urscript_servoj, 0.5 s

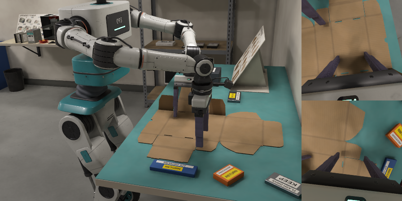R joints 85 35 -97 65 -87 78 -154, 578 -260 841, 0 4 -100, 7 -100 -4, 100. L joints 77 12 -94 81 -96 64 -18, 472 -65 818, 2 -32 -95, -100 -7 0, 100. Torso joints 357. Base. Camera 804 -1227 1379, -37 85 -38, 92 38 -5
servoj([1.4807, 0.6085, -1.6957, 1.1322, -1.5257, 1.3570, -2.6908]) # right
rq_move(56) # right
servoj([1.3419, 0.2142, -1.6380, 1.4152, -1.6767, 1.1160, -0.3102]) # left
rq_move(56) # left
set_torso([0.357])
set_base([0.000, 0.000, 0.0000])

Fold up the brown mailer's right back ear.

servoj([1.4311, 0.5664, -1.7034, 1.0942, -1.5424, 1.3112, -2.6837]) # right
servoj([1.3252, 0.2059, -1.6511, 1.3965, -1.6879, 1.1033, -0.3172]) # left
